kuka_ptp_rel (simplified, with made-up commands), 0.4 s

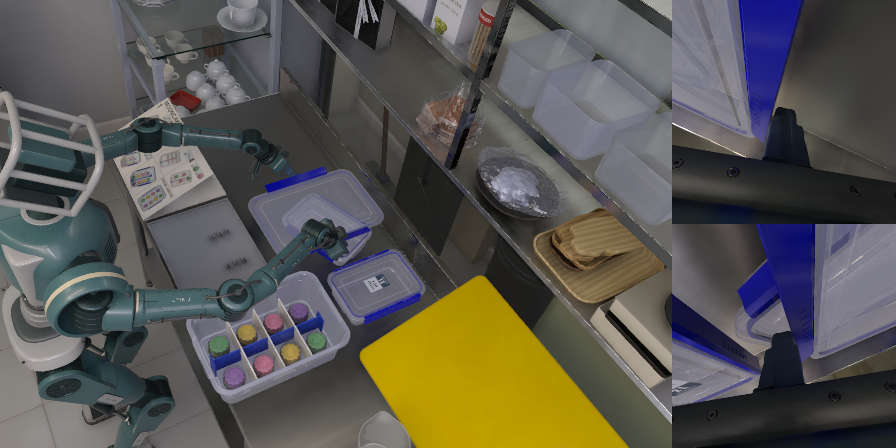R joints 77 18 -74 44 65 -50 32, 754 -158 92, 62 18 -76, 0 97 23, 0. L joints 79 19 -84 44 74 -43 33, 756 167 81, 63 -19 -75, 0 97 -25, 0. Torso joints 399. Base. Camera 39 -1056 1508, 39 52 -76, 87 -49 11

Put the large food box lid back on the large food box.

R: PTP_REL {A1 0.06, A2 -1.03, A3 -0.01, A4 -0.99, A5 -0.21, A6 0.11, A7 0.10}
L: PTP_REL {A1 -0.03, A2 -1.02, A3 -0.05, A4 -0.66, A5 -0.44, A6 -0.01, A7 0.55}
L: GRIP(0.3)
